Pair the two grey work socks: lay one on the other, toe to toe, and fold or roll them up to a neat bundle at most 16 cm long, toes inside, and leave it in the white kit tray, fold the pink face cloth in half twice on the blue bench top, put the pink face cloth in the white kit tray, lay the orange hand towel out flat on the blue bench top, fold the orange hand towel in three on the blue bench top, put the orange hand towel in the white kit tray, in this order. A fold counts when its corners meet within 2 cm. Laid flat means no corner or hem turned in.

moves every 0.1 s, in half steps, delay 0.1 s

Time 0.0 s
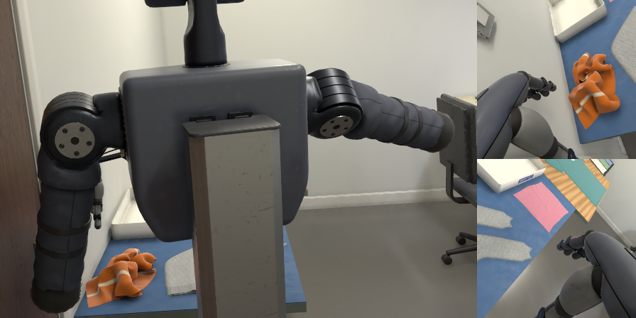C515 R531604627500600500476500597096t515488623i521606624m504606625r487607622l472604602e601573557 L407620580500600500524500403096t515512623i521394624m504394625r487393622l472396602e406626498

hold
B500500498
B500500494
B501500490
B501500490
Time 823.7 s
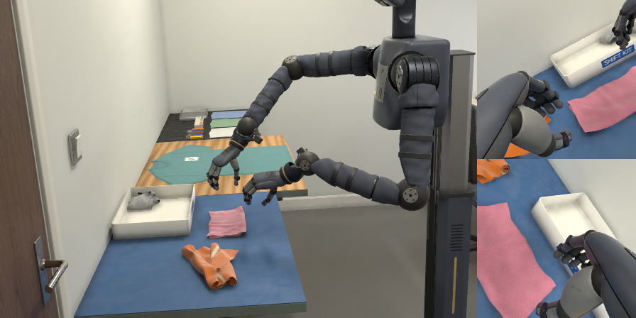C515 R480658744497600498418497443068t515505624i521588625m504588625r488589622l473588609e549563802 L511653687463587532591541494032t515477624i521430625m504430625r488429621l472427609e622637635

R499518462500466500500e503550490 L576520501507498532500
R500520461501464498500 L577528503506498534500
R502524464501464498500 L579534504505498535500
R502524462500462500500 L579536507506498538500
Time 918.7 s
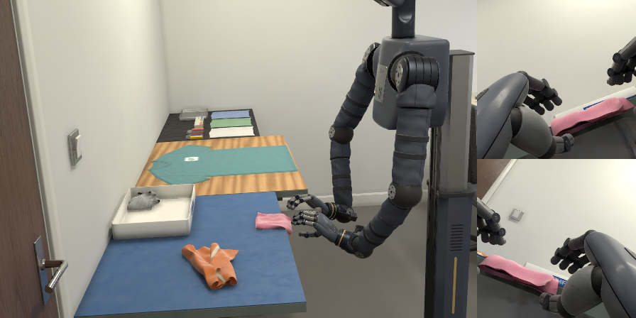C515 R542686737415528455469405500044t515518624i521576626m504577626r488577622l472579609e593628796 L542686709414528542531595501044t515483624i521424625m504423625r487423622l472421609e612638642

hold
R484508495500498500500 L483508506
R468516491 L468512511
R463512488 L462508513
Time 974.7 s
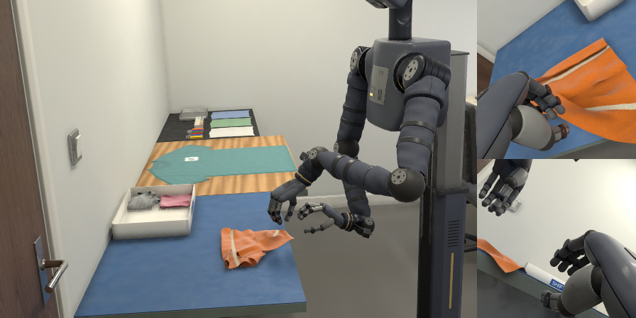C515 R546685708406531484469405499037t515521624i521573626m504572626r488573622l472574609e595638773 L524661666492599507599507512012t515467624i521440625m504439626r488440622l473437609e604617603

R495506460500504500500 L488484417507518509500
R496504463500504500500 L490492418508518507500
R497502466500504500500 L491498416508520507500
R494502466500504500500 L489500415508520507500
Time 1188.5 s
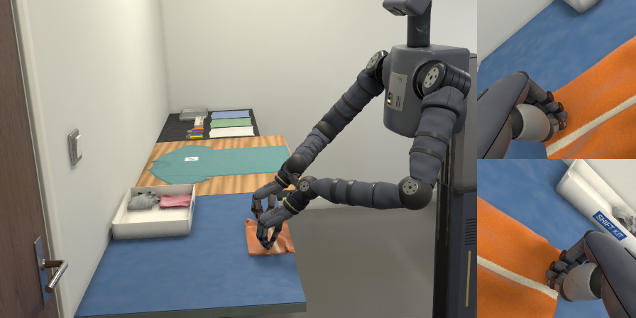C515 R511681719489599500401489498000t514544624i521552626m504551625r487547621l472549609e576625792 L514681666489599507599511502000t515458625i522448626m504449625r487449622l472447610e611631620

R500504500
R500504500 L500504500
R500506500
R501506498 L500504500
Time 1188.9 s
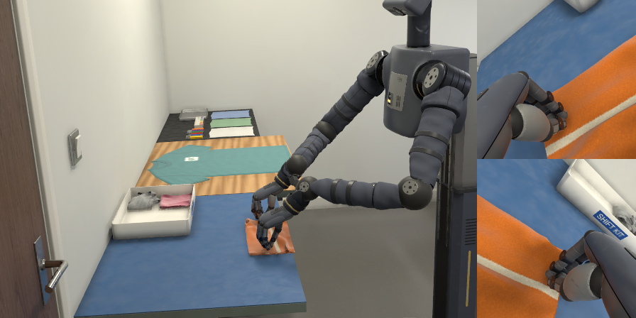C515 R511682719489599500401489498000t514544624i521552626m504551625r487547621l472549609e577625792 L514682666489599507599511502000t515458625i522448626m504449625r487449622l472447610e612631620

R500504500
Lt501495498
Lt501491497i499507498m500502499r500504500l500504500
hold
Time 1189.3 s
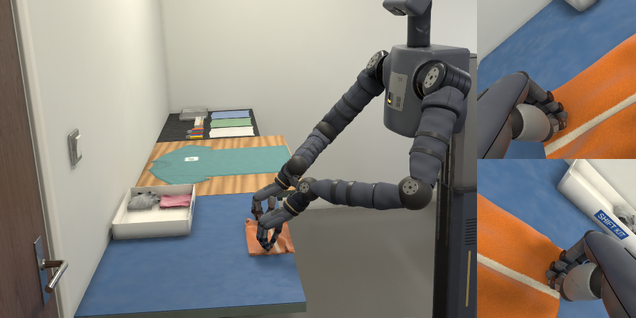C515 R511683719489599500401489498000t514544624i521552626m504551625r487547621l472549609e577625792 L514683666489599507599511502000t515457624i522448626m504449625r487450622l472447610e612631620

Lt501491497
R503502499 L502502501
R507504500 L506504501
R513506501 L511504502
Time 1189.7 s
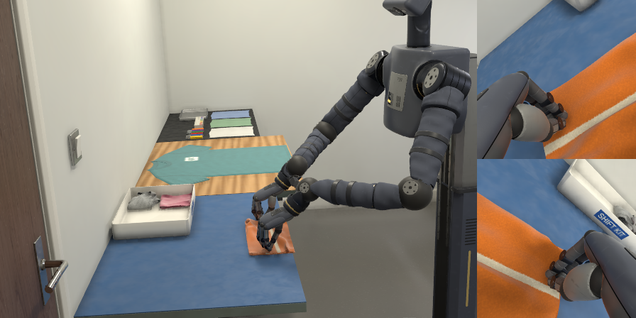C515 R512683719489599500401489498000t514545623i521552626m504551625r487547621l472549609e577626792 L514683666489599507599511502000t514457624i521449626m504449625r487453622l472451610e612631620

R518506501 L513504498
R518506501 L513506498
R518506501 L514506499
R515508502 L512506500
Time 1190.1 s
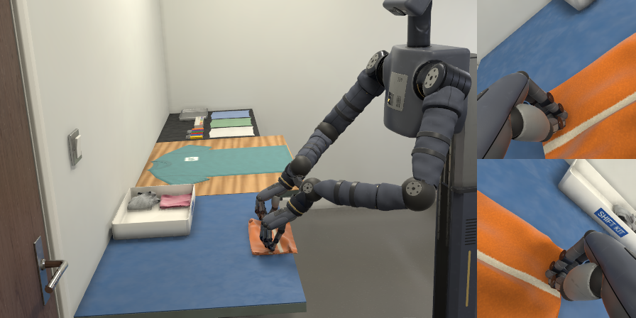C515 R515683719489599500401489498000t513545623i521552626m504551625r487547621l472549609e579626793 L517683666488599507599511502000t514456624i521449626m504449625r487453622l472451610e614632619

R509508501
L503506499
hold
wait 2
R504490500500500500500 L503488499
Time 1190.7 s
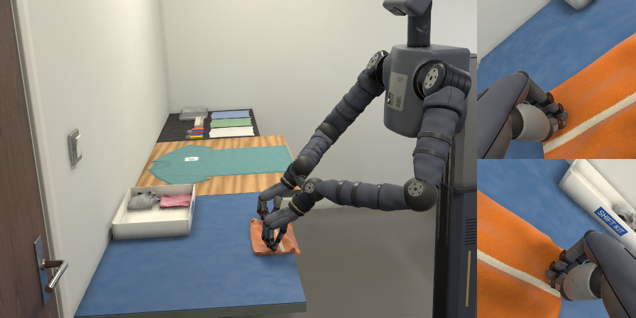C515 R516683719489599500401489498000t513545623i521552626m504551625r487547621l472549609e579627793 L517683666488599507599511502000t514456624i521449626m504449625r487453622l472451610e615632619

R506472501 L505470499497500501500
R506458501501500503500 L504458500498500503500
R506458501500500504500t502507498 L506458501498500503500
R503474502 L504474500
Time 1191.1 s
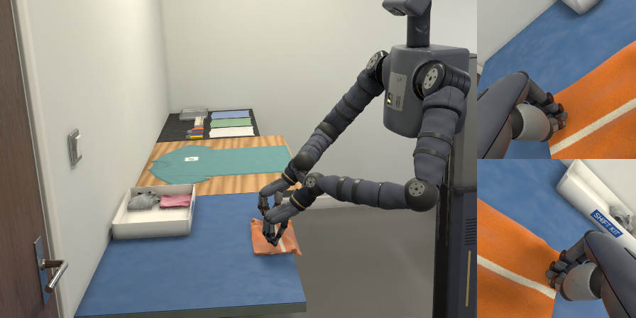C515 R518677719487599500401487498000t514545623i521552626m504552625r487547621l472549609e579626795 L519677666487599505599513502000t514456624i521449626m504449625r487453622l472451610e615631617

Lt501495498i499505498r500496500l500499500
Rt502506498r500504500l500504500 Ll501496500
Ri499494498 Lt502494498
Lt501496499i500503499m500501500
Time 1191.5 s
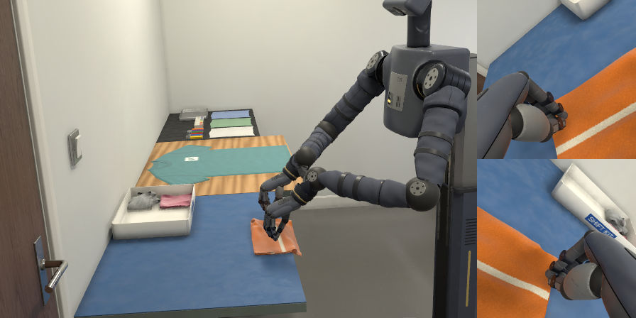C515 R518675719487599499401487498000t514545624i521552626m504552625r487547621l472549609e579626796 L519675666487599505599513502000t514457624i521449626m504449625r487450621l472450609e615631617

Rt502502500i499496499m500499500
Rt501501500i500496499 Lt501496499
R507498500500500504500t501498500i500499499m500502500r500503501l500503500 L506498501499500506500t501499499i500501499m500498500r500497500l499498500
R519494499500500512500t501490500i501509501m500508500r500509501l498509501 L520494502499500513500t501509500i500492500m500489501r500491500l500494500
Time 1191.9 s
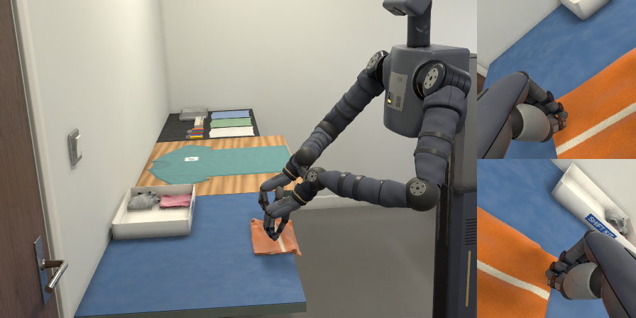C515 R518674719486599499401486498000t514544624i521552626m503552626r487551621l472553609e579626796 L519674666486599505599514502000t514457624i522448626m504450625r487449622l473447610e616631617

R534492501501500522500t501480500i500517500m500513500r500519501l500518500e521510515 L536492502499498522500t500518501i500485501m500484502r500481501l499484500
R545490503501500531500t501480500i501519501m501516500r501515500l500514500e529514517 L546490504496498530500t500520500i500484500m500483500r501486500l500483500
R552490503500500535500t500486500i500515499m501513500r501508499l501509499e539518516 L553490505496498535500t500514500i499487499m500488499r501491500
R554490504499500537500i499507498r500505499l501506499e541518513 L551490504497498537500r500494499l500493499
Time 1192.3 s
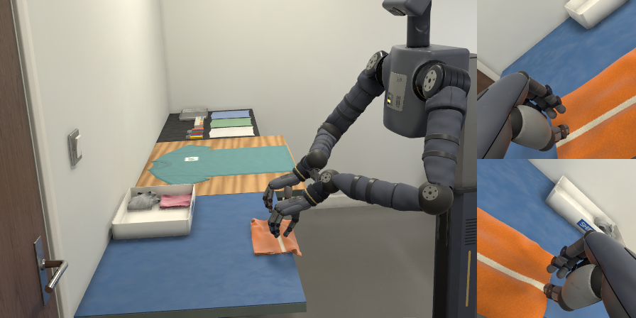C515 R525672719468595500405468498026t515525624i522567627m504566625r488568622l472569610e586629799 L526672667468595502595532503026t515474625i522434626m504433626r488433622l472431610e631635616

R549492503499500537500m500503500e539518509 L549492503497498537500
R546498501499500537500e536520505 L548498505497498537500l500498500
R541506501499500537500e533518499 L542506504497498537500e588516540
R536512502499500534500 L535512504496500535500e576512544
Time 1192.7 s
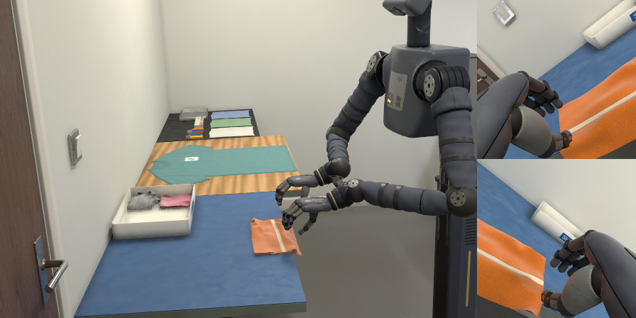C515 R535671720443582499418443498035t515522624i521571625m504571625r487571621l473573609e594633800 L536670667443582500582557503034t515478624i521429625m504429625r487428621l472426609e651639622

R529518503499500534500t500501500 L529522503497500533500e551506532
R524526502499500534500 L524530502500498532500e519500507
R521532500500500532500 L521532503499500534500e495498493
R519534499500500535500 L518534501499500537500
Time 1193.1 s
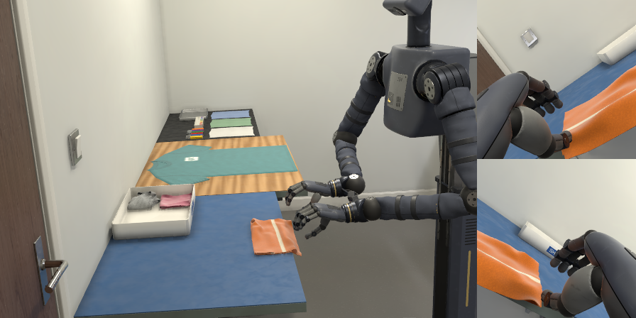C515 R540674721424565498435424499034t515522624i521571625m504571625r487571621l473573609e599636797 L541675668424565498565576502034t515478624i521429625m504428625r487428621l472426609e657639625

R518536501499500537500 L518536501499500537500
R518538501499500537500 L517536503499500537500e457510510
R515536502500500532500 L516534505499502534500
R513528501499500525500 L512528503500502528500
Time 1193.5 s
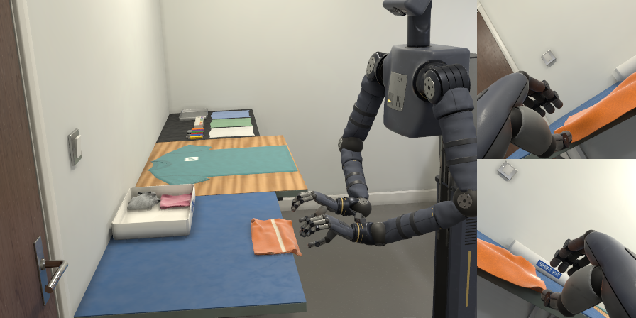C515 R544682721409542498458409499034t515523624i521571625m504571625r487571621l473573609e603641788 L545682668409542497542591501034t515478624i521429625m504428625r487428621l472426609e649641627

R509520501501500519500 L508520502501500519500
L503510502
hold
L500500500500500500500
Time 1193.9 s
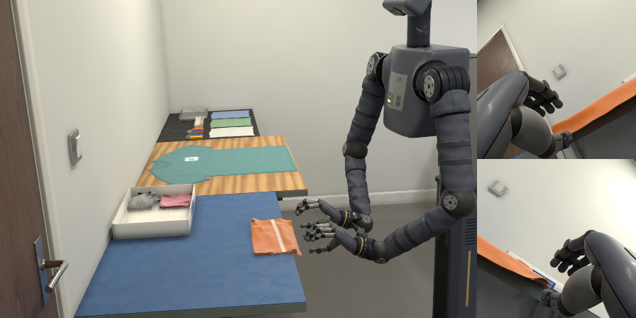C515 R545685721405531498469405499034t515523624i521571625m504571625r487571621l473574609e604642783 L546685669405531498531595501034t515478624i521429625m504428625r487428621l472426609e646642630

hold
hold
R496506500499500506500 L493506500500500504500
R488512500498500511500 L487514499499500509500
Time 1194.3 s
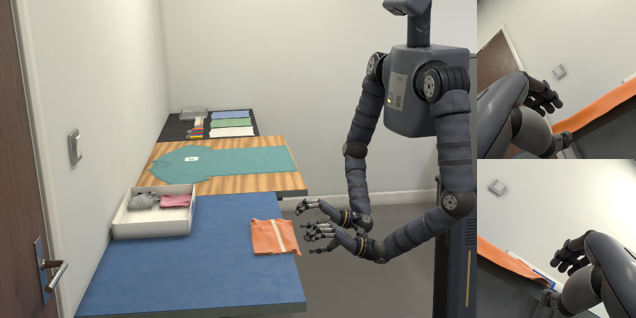C515 R545685721405530498470404499034t515523624i521571625m504571625r487571621l473574609e604642782 L546685668404529498529596501034t515478624i521429625m504428625r487428621l472426609e644643631

R484516500499500513500 L482518499500500512500
R482516499499500513500 L480518498499500513500
R484514500499502513500 L482518499500500512500
R487512499498500511500 L486516501499500509500
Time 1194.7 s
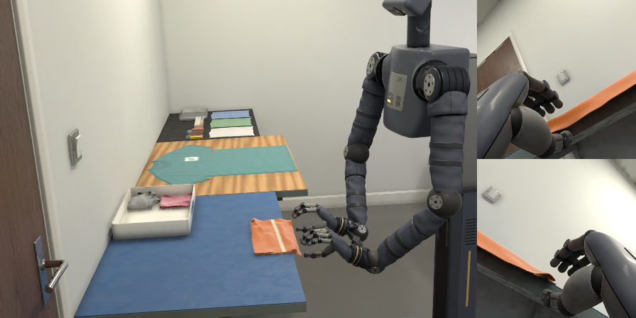C515 R541688721402519498481402500034t515523624i521571625m504571625r487571621l473574609e604643773 L542689668402520498520598501034t515478624i521429625m504428625r487428621l472426609e636644639

R494506499500500504500 L491508499
R497502501
L500500500500500500500
R502500501500500500500
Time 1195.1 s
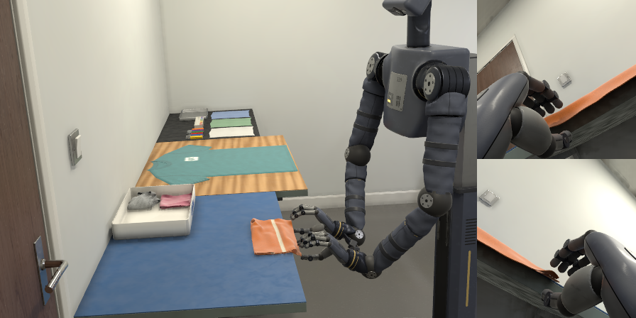C515 R540689721402517498483402500034t515523624i521571625m504571625r487571621l473574609e604644770 L540690668402518498518598500034t515478624i521429625m504428625r487428621l472426609e633645641

hold
hold
hold
L501498487
L501494475
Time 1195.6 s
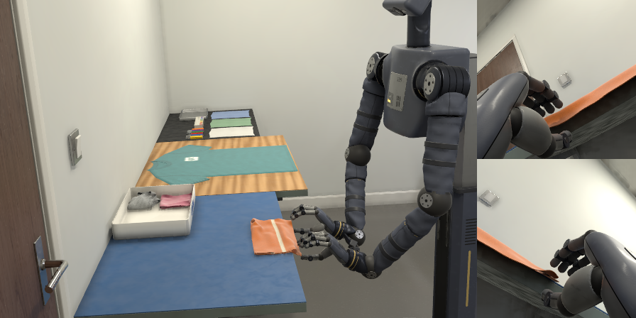C515 R540689721402517498483402500034t515523624i521571625m504571625r487571621l473574609e604644770 L540689667402518498518598500034t515478624i521429625m504428625r487428621l472426609e633644640

L498492471502500501500
L495492474
L485492482
L477494491
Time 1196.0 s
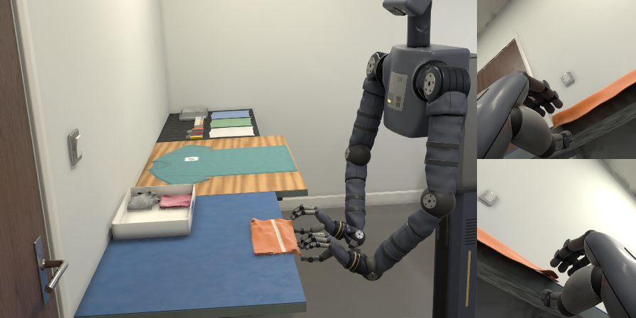C515 R540689721402517498483402500034t515523624i521571625m504571625r487571621l473574609e604644770 L539688662402517498517598501034t515478624i521429625m504428625r487428621l472426609e633644636

L483496497
hold
hold
hold
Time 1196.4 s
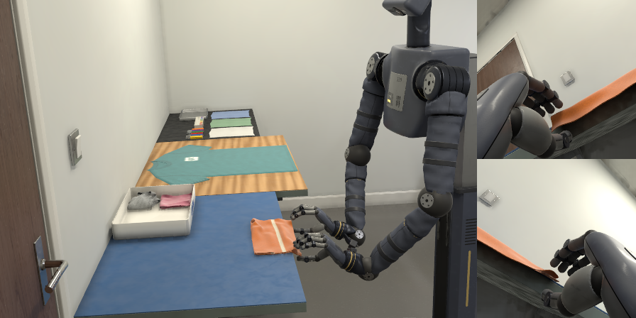C515 R540689721402517498483402500034t515523624i521571625m504571625r487571621l473574609e604644770 L537687661402517498517598501034t515478624i521429625m504428625r487428621l472426609e632643636

hold
Lt500496500i500503500m500504500r500503500l500504500
L502498501t500495500i500504500m500505500r500504500l500505500
L502496501t500495500m500505500
Lt500496500i500504500m500505500r500504500l500505500
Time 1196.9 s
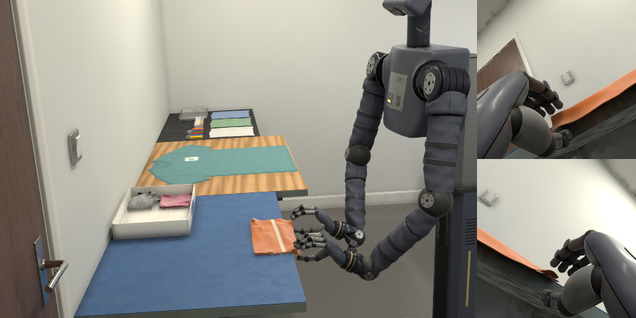C515 R540689721402517498483402500034t515523624i521571625m504571625r487571621l473574609e604644770 L537687662402517498517598501027t515475624i521432625m504432625r487431621l472430609e632643636

L500498500t500496500i500504500m500505500r500504500l500505500
L500498500t500496500i500504500m500505500r500504500l500506500
L503498499t500496500i500504500m500505500r500504500l501506500
L504496500t500496500i500504500m500505500r500504500l501506500
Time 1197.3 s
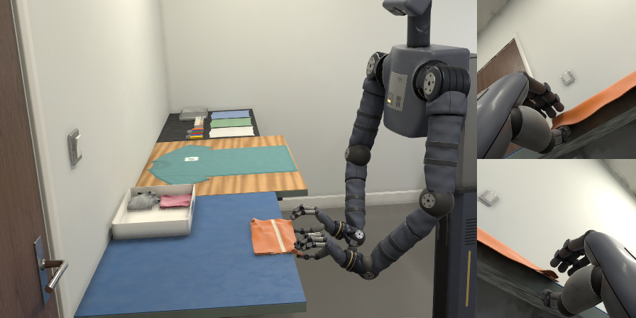C515 R540689721402517498483402500034t515523624i521571625m504571625r487571621l473574609e604644770 L537687661402517498517598501018t515470624i521436625m504438625r487435621l472436609e632643636

L504496500t500496500i500504500m500505500r500504500l500506500
L504498500t500496500i500504500m500505500r500504500l500506500
L504498500t500496500i500504500m500505500r500504500l500506500
L504498500t500496500i500504500m500505500r500504500l500506500
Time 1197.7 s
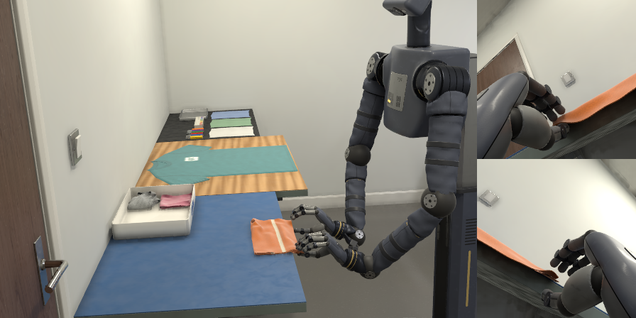C515 R540689721402517498483402500034t515523624i521571625m504571625r487571621l473574609e604644770 L538686662402517498517598501008t515465624i521441625m504444625r487440621l472443610e634643635

L504498500t500496500i500504500m500505500r500504500l500506500
L504498500t500496500i500505500m500505500r500504500l500505500
Lt500495500i500505500m500506500r500504500
Lt500495500i500505500r500504500
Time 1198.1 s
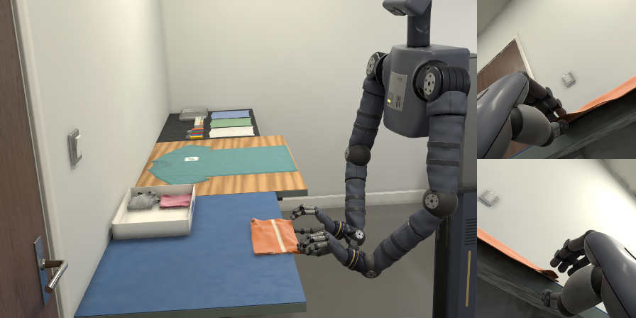C515 R540689721402517498483402500034t515523624i521571625m504571625r487571621l473574609e604644770 L539686662402517498517598501000t515462625i521445626m504449626r487445621l472450610e634643634

Lt500493499i500506499r500504500
Lt500496499i500507498r500505500
Lt500490497i500505498m501504498r500505500
Lt501484495i499507497m501505497
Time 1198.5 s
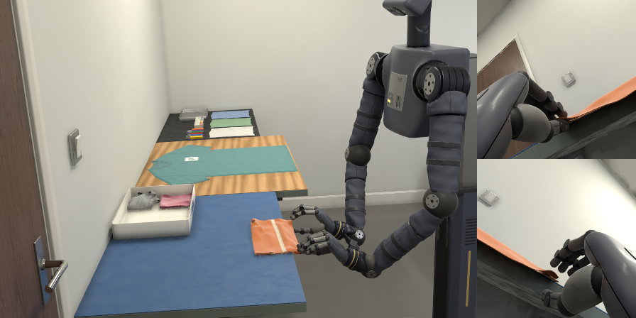C515 R540689721402517498483402500034t515523624i521571625m504571625r487571621l473574609e604644770 L539686662402517498517598501000t515463626i521448626m503451627r487450621l472451610e634643634

Lt502480493i499509497m501506497
hold
hold
Li499510496
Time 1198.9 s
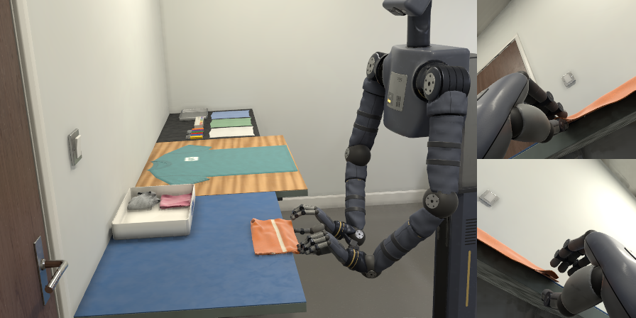C515 R540689721402517498483402500034t515523624i521571625m504571625r487571621l473574609e604644770 L539686662402517498517598501000t515461625i521448626m504451627r487453621l472451610e634643634

hold
hold
Lm500506496
Rt500505500i500496500m500495500r500496500l500495500 L498496499
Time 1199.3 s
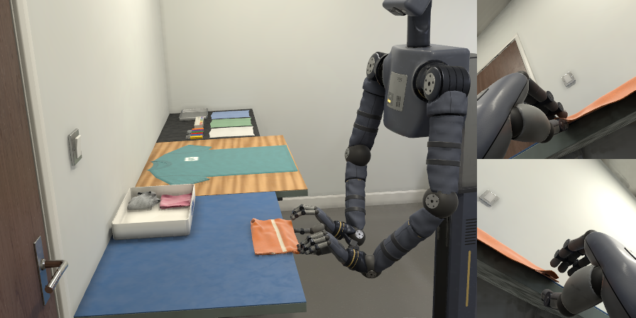C515 R540689721402517498483402500034t515523624i521571625m504571625r487571621l473574609e604644770 L539685662402517498517598501000t515461625i521448626m504451627r487453621l472451610e634643634

R498496499500500496500 L498488499499498495500
R497492501501500491500i500496500m500495500r500496500l500495500 L496480500498498492500
R498490503501500491500t500504500i500496500m500496500r500496500l500496500 L496476500501500491500
R499492502501500491500t500503500i500496500r500496500 L495476501501500491500
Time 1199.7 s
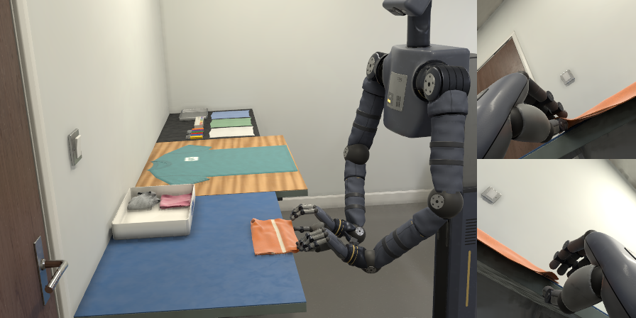C515 R540688721403522498478403500023t515528624i521567625m504565625r487567621l472568609e603643775 L538682662403522497522597501000t515461625i521448626m503451626r487453621l472451610e638642630

R497492501501500491500i500499500m500499500 L490478501501500491500
R497492501501500491500t500499500m500499500r500500501 L487478502501500491500
R496490502501500491500t500503500i500499500m500499500r500500501 L488478500500500493500
R497492501500498493500t501508498i500496499m500497499 L490480501500500493500
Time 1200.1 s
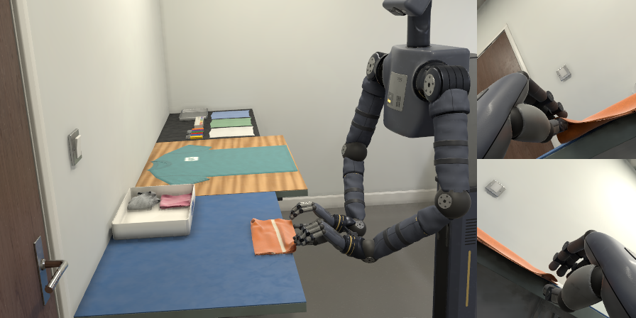C515 R539686721404529498471404499020t515529624i521565625m504564625r487565622l472566609e602642780 L536677662404529497529596501000t515461625i521448626m503451626r487453621l472451610e640641625

R499496502t500501500i501500500m499500500r500499500
Ri500500501m500501500
Ri500501501 L500500500
hold
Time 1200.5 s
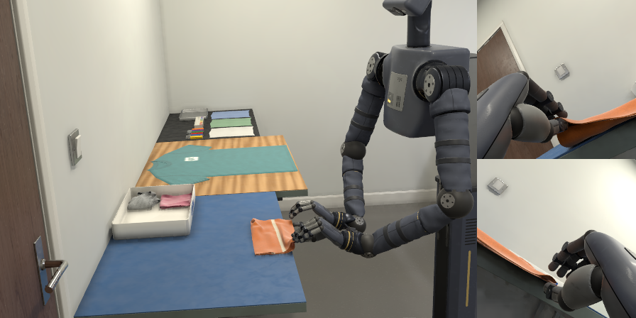C515 R539686721405531497469405499018t515531624i521564626m504564625r487564622l472566609e602642782 L535676662405531497531595501000t515461625i521448626m503451626r487453621l472451610e641640624

hold
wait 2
L498496499500500493500e513498498
L496490500501500487500e519496491
L496484500501500482500e522494483
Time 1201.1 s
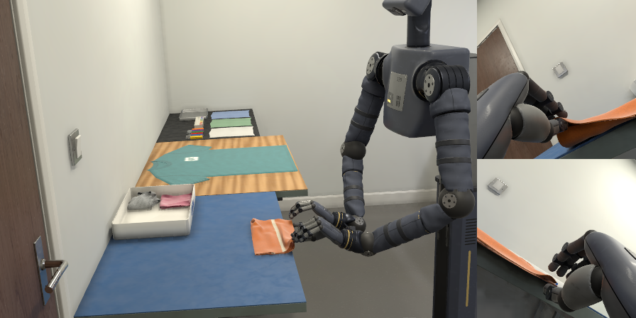C515 R539686721405531497470405499018t515530624i521564626m504564625r487564622l472566609e602642782 L534675662407535497535593501000t515461625i521448626m503451626r487453621l472451610e643640624

L496484500501502478500e525492482
L494484499500502479500
L496488500500500484500
hold
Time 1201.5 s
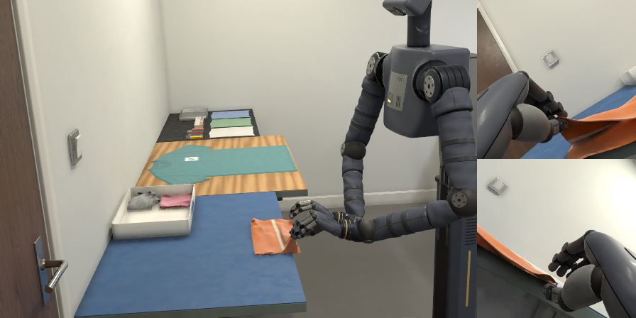C515 R539686721405530497470405499018t515530624i521564626m504564625r487564622l472566609e602642782 L533673662413549498549587501000t515461625i521448626m503451626r487453621l472451610e648638621

L502498501
hold
hold
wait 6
R494500499
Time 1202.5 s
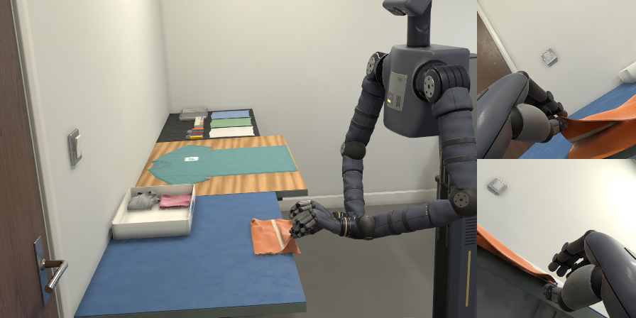C515 R539686721405531497469405499018t515530624i521564626m504564625r487564622l472566609e602642782 L534672662413550498550587501000t515461625i521448626m503451626r487453621l472451610e648638621

R489500498
R486498496
R488498497501502498500
R492498498
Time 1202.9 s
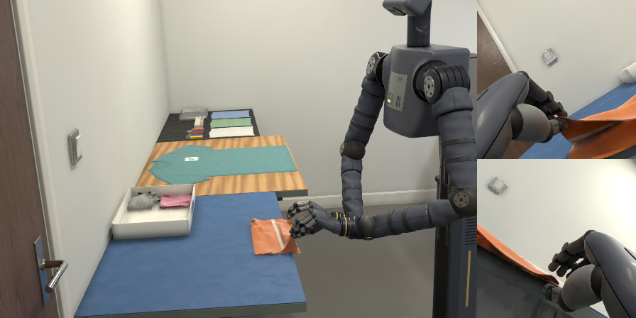C515 R536686721405531498469405499018t515530624i521564626m504564625r487564622l472566609e601642781 L534672662413550498550587501000t515461625i521448626m503451626r487453621l472451610e648638621

hold
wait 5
Rt500505500i500494500m500495500r500494499l500495500
hold
Rt500505500i500494500m500495500r500494500
